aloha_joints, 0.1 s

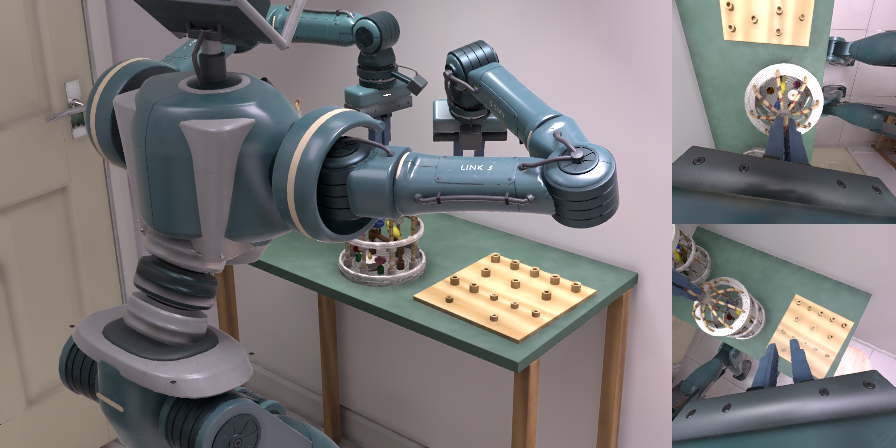R joints 101 72 -77 136 -84 79 -151, 369 -198 257, 37 29 -88, 62 -79 0, 18. L joints 104 17 -88 102 104 -92 -16, 386 1 225, 0 -1 -100, -98 20 -1, 4. Torso joints 245. Base. Camera -906 -1119 864, 66 63 -41, 68 -73 -4
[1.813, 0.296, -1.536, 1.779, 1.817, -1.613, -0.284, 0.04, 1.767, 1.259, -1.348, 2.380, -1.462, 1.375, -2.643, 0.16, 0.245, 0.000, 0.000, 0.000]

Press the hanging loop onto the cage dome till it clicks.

[1.811, 0.297, -1.537, 1.780, 1.815, -1.612, -0.283, 0.00, 1.766, 1.259, -1.349, 2.381, -1.463, 1.374, -2.643, 0.16, 0.245, 0.000, 0.000, 0.000]
